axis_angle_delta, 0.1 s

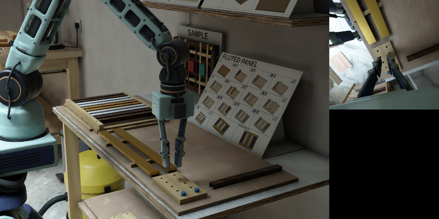R 337 -338 949, 0 1 -100, 99 -17 0, 20. Base. Camera -220 -1288 1418, 47 83 -29, 87 -49 0

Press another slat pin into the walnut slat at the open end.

position: -0.9 -4.9 -0.7; rotation: -0.07 0.04 1.00 6.7
